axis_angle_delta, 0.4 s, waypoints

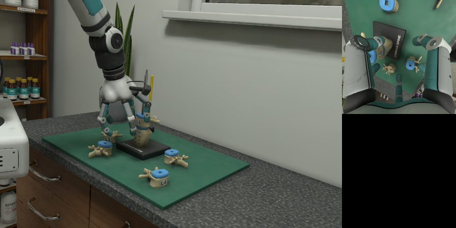R 466 153 123, 34 11 -94, -87 41 -27, 104, tips 0 -61 146, 56 -18 146, 35 49 147, -35 48 147, -57 -19 147. Base. Camera 87 -687 391, 52 82 -24, 85 -51 10

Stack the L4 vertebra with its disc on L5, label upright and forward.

position: -2.3 -3.6 1.9; rotation: 0.30 0.14 -0.94 29.4; gripper: 11.0; thumb: 0.0 -0.2 0.0; index: 0.3 -0.1 0.0; middle: 0.2 0.2 0.0; ring: -0.2 0.3 0.0; little: -0.2 0.0 0.0
base: 0.0 0.0 0.0
